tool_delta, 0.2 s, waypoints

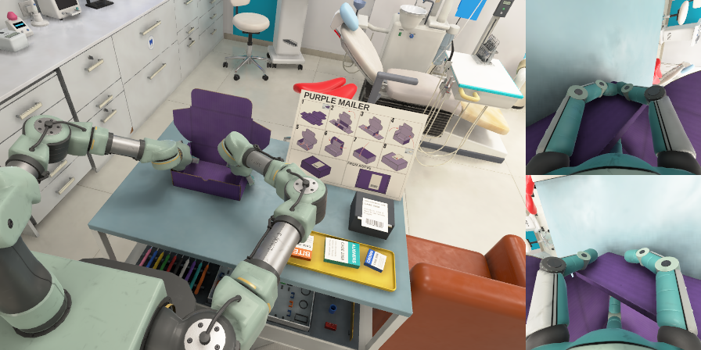R 15 777 829, 18 83 52, -62 51 -60, 49, tips 0 -34 146, 26 12 145, -28 20 146. L -207 779 880, 8 67 74, -28 -70 66, 4, tips 0 11 144, 5 2 139, -13 -5 143. Base. Camera 809, 6 69 72, 100 -9 0

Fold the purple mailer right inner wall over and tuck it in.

R500501498499501500508t500498500i504504501m497501500 L506493508498500500508t500479487i480507485m528513480 B500500500
